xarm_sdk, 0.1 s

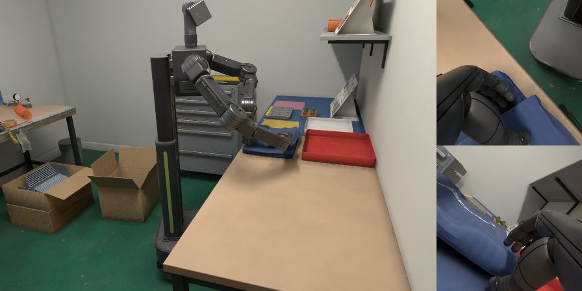R 526 -137 869, 22 60 -77, 26 72 64, 43, tips 12 12 105, 18 67 106, 3 68 106, -11 68 102, -24 69 92. L 339 -58 871, 22 60 -77, 26 72 64, 44, tips 12 -11 104, 17 -67 105, 3 -68 105, -11 -68 102, -23 -70 92. Base. Camera 139 -1720 1496, 2 93 -37, 100 -3 -2
right.set_servo_cartesian([526.2, -137.2, 868.6, 140.4, 0.0, 160.1])
right.set_gripper_position(455)
right.move_thumb(12.4, 11.7, 104.6)
right.move_index(17.9, 67.3, 105.5)
right.move_middle(3.0, 67.7, 105.5)
right.move_ring(-10.7, 67.6, 102.3)
right.move_little(-23.5, 69.5, 92.0)
left.set_servo_cartesian([338.9, -58.1, 870.8, 140.3, 0.1, 159.9])
left.set_gripper_position(461)
left.move_thumb(12.3, -11.1, 104.4)
left.move_index(17.4, -67.0, 105.4)
left.move_middle(3.0, -67.7, 105.4)
left.move_ring(-10.8, -67.7, 102.0)
left.move_little(-23.4, -70.0, 91.9)
base.move(0.0, 0.0, 0.0)

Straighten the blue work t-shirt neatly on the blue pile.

right.set_servo_cartesian([526.2, -135.0, 865.0, 140.0, -0.1, 160.1])
right.set_gripper_position(460)
right.move_thumb(12.5, 11.7, 104.6)
right.move_index(17.9, 67.5, 105.5)
right.move_middle(3.1, 67.0, 105.5)
right.move_ring(-10.6, 67.4, 102.3)
right.move_little(-23.4, 69.2, 91.9)
left.set_servo_cartesian([339.6, -56.5, 868.0, 139.7, 0.2, 160.0])
left.set_gripper_position(464)
left.move_thumb(12.5, -11.6, 104.4)
left.move_index(17.1, -66.3, 105.4)
left.move_middle(3.0, -67.9, 105.4)
left.move_ring(-10.8, -67.5, 102.0)
left.move_little(-23.4, -69.2, 91.9)
